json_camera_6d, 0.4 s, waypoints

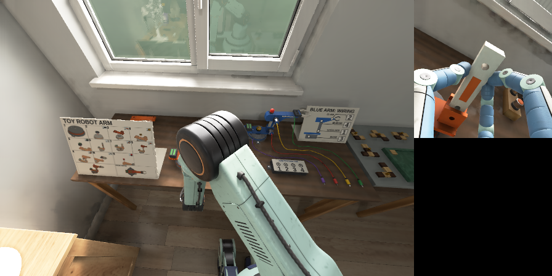R -48 34 701, 1 -77 64, 100 0 -1, 17, tips 0 -25 147, 7 11 141, -6 11 141. Base. Camera 724, 0 -63 -78
{"arm": {"position": [-0.048, 0.034, 0.701], "rotation": [-0.010, -0.643, -0.766, 1.000, -0.003, -0.011], "gripper": 0.017, "thumb": [0.000, -0.025, 0.147], "index": [0.007, 0.011, 0.141], "middle": [-0.006, 0.011, 0.141]}, "base": [0.000, 0.000, 0.000]}

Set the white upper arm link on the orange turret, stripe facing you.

{"arm": {"position": [-0.046, 0.044, 0.713], "rotation": [0.007, -0.643, -0.766, 1.000, 0.008, 0.002], "gripper": 0.003, "thumb": [0.000, -0.002, 0.136], "index": [-0.003, -0.003, 0.132], "middle": [0.004, -0.005, 0.131]}, "base": [0.000, 0.000, 0.000]}
